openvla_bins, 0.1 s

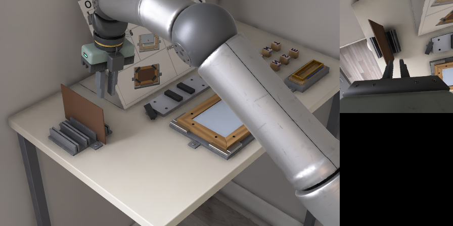R -149 -52 1213, -12 81 57, 82 -24 52, 17. Camera 1665, 0 -80 -60

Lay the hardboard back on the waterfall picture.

116 126 126 130 122 115 40
